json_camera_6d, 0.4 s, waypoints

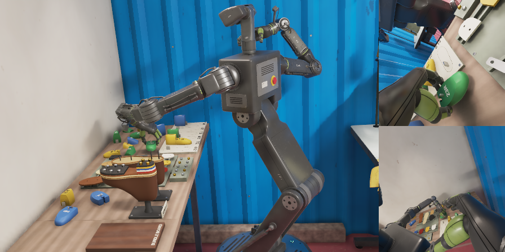R 305 -431 2073, -43 65 -63, -88 -14 46, 96, tips 15 -12 123, 21 106 124, 4 106 125, -13 107 122, -28 104 102. L -192 83 2091, 11 78 62, -99 6 11, 41, tips 16 -18 124, 24 -76 125, 6 -73 125, -11 -42 56, -22 -42 51. Base. Camera 694, -9 -95 -29
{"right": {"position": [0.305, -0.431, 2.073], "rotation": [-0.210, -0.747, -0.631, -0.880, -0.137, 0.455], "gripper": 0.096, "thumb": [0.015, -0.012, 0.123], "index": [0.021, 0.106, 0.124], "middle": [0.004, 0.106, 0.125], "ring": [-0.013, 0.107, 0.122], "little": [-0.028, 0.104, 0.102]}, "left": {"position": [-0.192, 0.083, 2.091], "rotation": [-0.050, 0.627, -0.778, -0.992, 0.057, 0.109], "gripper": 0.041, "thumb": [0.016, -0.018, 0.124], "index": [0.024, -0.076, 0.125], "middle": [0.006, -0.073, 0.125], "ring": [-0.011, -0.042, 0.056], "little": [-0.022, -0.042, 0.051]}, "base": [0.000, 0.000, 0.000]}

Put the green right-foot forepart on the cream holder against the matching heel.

{"right": {"position": [0.306, -0.431, 2.073], "rotation": [-0.210, -0.747, -0.631, -0.880, -0.137, 0.455], "gripper": 0.096, "thumb": [0.015, -0.012, 0.123], "index": [0.021, 0.106, 0.124], "middle": [0.004, 0.106, 0.125], "ring": [-0.013, 0.107, 0.122], "little": [-0.028, 0.104, 0.102]}, "left": {"position": [-0.147, 0.021, 2.109], "rotation": [0.350, 0.574, -0.740, -0.936, 0.176, -0.306], "gripper": 0.026, "thumb": [0.020, -0.053, 0.113], "index": [0.022, -0.055, 0.120], "middle": [0.006, -0.057, 0.119], "ring": [-0.011, -0.043, 0.056], "little": [-0.022, -0.042, 0.051]}, "base": [0.000, 0.000, 0.000]}
